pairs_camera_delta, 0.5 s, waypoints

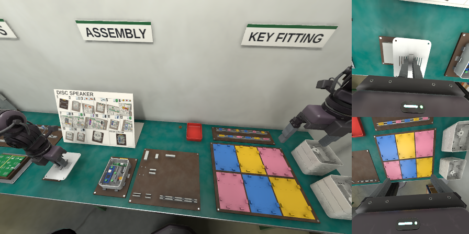R 393 71 409, 0 70 71, 99 8 -8, 110. L -511 210 596, 0 70 71, 100 7 -7, 11. Base. Camera 646, 0 -70 -71

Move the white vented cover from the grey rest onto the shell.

R: position x=+0 y=+0 z=+1 rotation rx=-0.1 ry=+0.0 rz=+0.0 | L: position x=+172 y=+12 z=-11 rotation rx=-0.1 ry=+0.2 rz=-0.2 grip=-4 | base forward=+0 left=+0 turn_left=+0.0
